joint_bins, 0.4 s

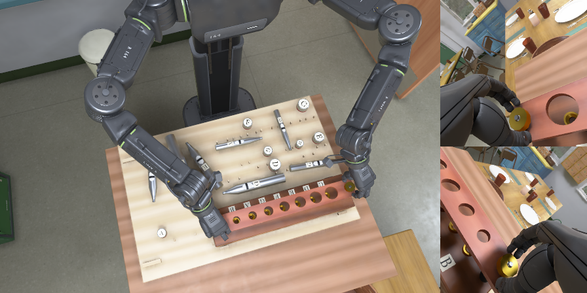R joints 96 41 -114 80 81 -36 28, 651 -202 158, 0 0 -100, 94 34 0, 36, tips 13 15 104, 20 64 105, 5 64 105, -8 34 55, -18 33 50. L joints 102 32 -124 83 63 -54 86, 652 209 158, 0 0 -100, -94 -34 0, 36, tips 12 -15 104, 20 -64 105, 6 -64 105, -8 -33 55, -18 -33 50. Torso joints 873. Base. Camera 753 -219 1133, -32 8 -94, 27 96 -1

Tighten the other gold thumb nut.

128 128 128 128 128 128 128 90 128 132 128 128 125 128 128 124 128 128 128 128 128 128 128 128 128 128 128 128 128 128 91 128 124 128 128 132 128 128 132 128 128 128 128 128 128 128 128 128 128 128
